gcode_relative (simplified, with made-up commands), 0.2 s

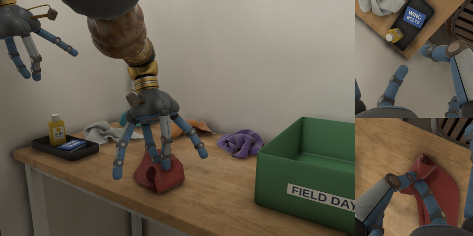R 369 -109 61, -20 -38 -90, 42 80 -43, 0, tips 0 -6 180, 116 0 177, 1 13 177, -116 0 177. L 320 301 257, 26 0 -97, -17 -98 -4, 41, tips 0 30 179, 146 0 158, 0 -30 179, -144 0 160. Base. Camera -181 -481 339, 83 50 -25, 52 -86 0

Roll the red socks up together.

T1 G91 G1 X1.6 Y3.4 Z-1.5 A-2.8 B1.4 C-0.9 S0.0
T1 M100 (middle) 0.6 0.9 0.9
T2 G91 G1 X0.0 Y0.0 Z0.0 A0.0 B0.0 C0.0 S40.4
